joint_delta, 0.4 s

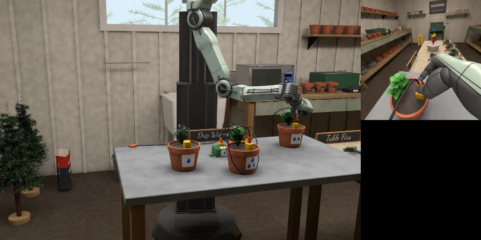R joints -53 21 77 55 -89 -30, 219 527 183, -64 -3 -77, -14 99 7, 1, tips 15 41 148, 22 70 149, 8 54 75, -13 51 67. Torso joints 783. Base. Camera 1983 -127 543, -98 1 -21, 1 100 0

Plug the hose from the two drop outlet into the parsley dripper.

R500501504500497505499t507521493i503481493m500501498r499501498 B500500500
